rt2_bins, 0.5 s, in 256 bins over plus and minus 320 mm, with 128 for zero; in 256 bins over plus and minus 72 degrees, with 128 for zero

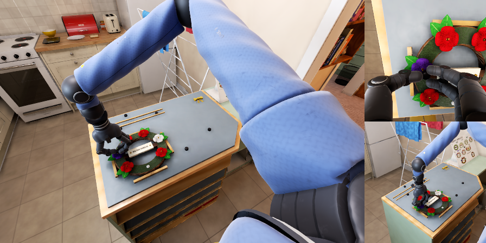R 679 4 66, 0 -8 -100, -6 -99 8, 6, tips 0 -17 158, 15 12 160, -15 12 160. Base. Camera 130 -44 682, 65 -35 -68, -48 -88 0

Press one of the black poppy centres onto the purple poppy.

0 130 130 126 124 127 128 255 128 128 128 128 127 128 128 127 128 128 128 128
